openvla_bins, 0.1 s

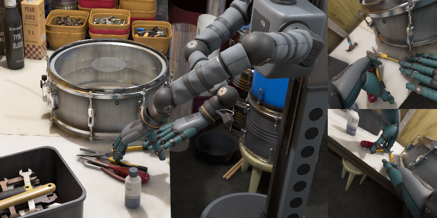R 46 136 1597, -18 91 38, -97 -11 -20, 29, tips 56 104 75, 26 140 101, 7 154 101, -17 144 97, -40 123 85. L -62 126 1500, 14 83 54, 94 5 -34, 96, tips 15 12 123, 21 -106 124, 4 -106 125, -13 -108 121, -28 -104 102. Camera 895, 6 -87 -50

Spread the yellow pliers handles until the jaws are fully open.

127 128 128 126 130 129 63 128 128 128 128 128 128 127 131 124 128 128 128 128 128 128 128 128 128 128 128 128 255 128 128 128 128 128 128 128 128 128 128 129 128 128 128 128
